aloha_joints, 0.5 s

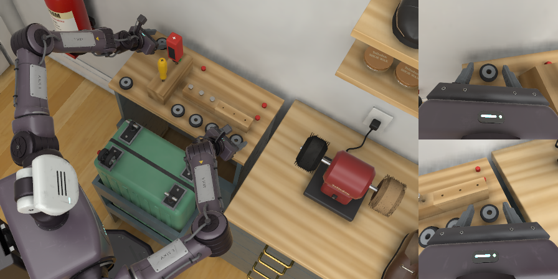R joints 92 0 -116 73 -38 -36 -36, 658 105 905, 77 18 -62, 23 -97 1, 66. L joints -53 116 5 81 3 -6 -55, 616 589 905, 77 18 -62, 23 -97 0, 66. Torso joints 711. Base. Camera 188 -439 2448, 23 34 -91, 87 -49 3
[-0.920, 2.024, 0.087, 1.408, 0.052, -0.109, -0.958, 0.60, 1.605, 0.002, -2.017, 1.282, -0.665, -0.633, -0.631, 0.60, 0.711, 0.000, 0.000, 0.000]

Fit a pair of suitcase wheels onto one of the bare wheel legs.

[-0.972, 2.043, 0.113, 1.388, 0.065, -0.118, -0.943, 0.60, 1.585, -0.001, -2.034, 1.266, -0.631, -0.632, -0.641, 0.60, 0.711, 0.000, 0.000, 0.000]
